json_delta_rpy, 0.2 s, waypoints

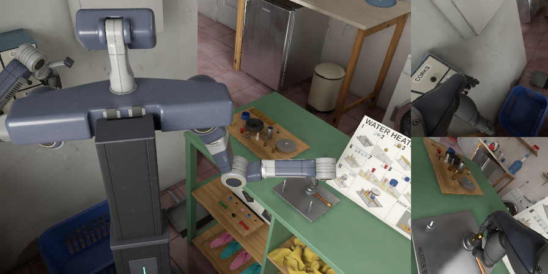R 95 -650 50, 5 -5 -100, 90 -44 7, 3, tips 18 34 106, 18 58 108, 7 45 62, -10 43 55, -22 42 51. L 402 259 339, 0 0 -100, -100 0 0, 96, tips 15 12 123, 21 -106 124, 4 -106 125, -13 -107 122, -28 -102 104. Base. Camera -824 -51 1102, 76 -15 -64, -17 -98 2

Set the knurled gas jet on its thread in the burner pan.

{"right": {"position": {"x": -0.9, "y": 0.4, "z": -6.4}, "rotation": {"roll": 0.0, "pitch": 0.0, "yaw": -0.1}, "grip": 0.00, "thumb": {"thumb_x": 0.1, "thumb_y": 4.3, "thumb_z": -1.5}, "index": {"index_x": 1.0, "index_y": -6.1, "index_z": -3.5}, "middle": {"middle_x": 0.0, "middle_y": -0.4, "middle_z": 0.2}, "ring": {"ring_x": -0.1, "ring_y": 0.2, "ring_z": -0.3}, "little": {"little_x": 0.4, "little_y": 0.0, "little_z": 0.0}}, "left": {"position": {"x": -0.3, "y": 0.0, "z": 0.1}, "rotation": {"roll": -0.1, "pitch": 0.0, "yaw": 0.0}, "thumb": {"thumb_x": 0.0, "thumb_y": -0.1, "thumb_z": 0.0}, "little": {"little_x": -0.5, "little_y": -2.9, "little_z": -1.6}}, "base": {"forward": 0.0, "left": -0.3, "turn_left": 0.0}}
